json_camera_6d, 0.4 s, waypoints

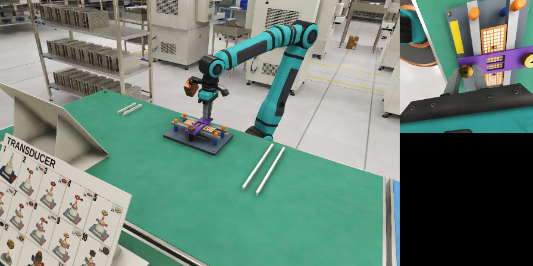R 33 -84 1286, -7 86 51, -46 43 -78, 29. Camera 1460, 6 -86 -50
{"arm": {"position": [0.033, -0.084, 1.286], "rotation": [0.888, 0.282, -0.364, -0.456, 0.425, -0.782], "gripper": 0.029}}

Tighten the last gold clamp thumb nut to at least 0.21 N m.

{"arm": {"position": [0.034, -0.084, 1.286], "rotation": [-0.010, 0.502, -0.865, -0.998, -0.059, -0.022], "gripper": 0.000}}
